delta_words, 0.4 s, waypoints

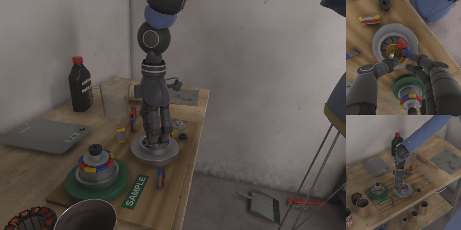R -37 308 501, 1 100 0, 47 -1 -88, 20, tips 0 -23 177, 15 23 179, -15 16 177. Camera 399, 3 43 90, 100 -7 0

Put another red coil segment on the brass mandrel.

R left 14 up 50 away 32 cw 15 open 13t500494500i500504500m500511501
